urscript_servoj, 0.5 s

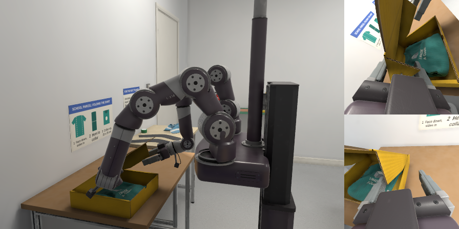R joints 7 15 84 89 -21 -75 -6, 452 -160 143, 90 24 -38, 27 -96 5, 92. L joints 21 28 73 59 -91 -71 -39, 482 122 171, 42 -85 -30, -56 2 -83, 69. Torso joints 762. Base. Camera -45 1014 580, 29 -94 -16, -96 -29 0
servoj([0.1273, 0.2594, 1.4616, 1.5497, -0.3685, -1.3061, -0.1060]) # right
rq_move(6) # right
servoj([0.3604, 0.4865, 1.2728, 1.0328, -1.5856, -1.2477, -0.6862]) # left
rq_move(67) # left
set_torso([0.762])
set_base([0.000, 0.000, 0.0000])

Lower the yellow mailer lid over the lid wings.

servoj([0.4302, 0.2282, 1.3280, 1.5953, -0.9156, -1.0526, -0.1988]) # right
servoj([0.3597, 0.4869, 1.2734, 1.0324, -1.5834, -1.2477, -0.6875]) # left
rq_move(77) # left
set_base([0.000, 0.000, -0.0001])
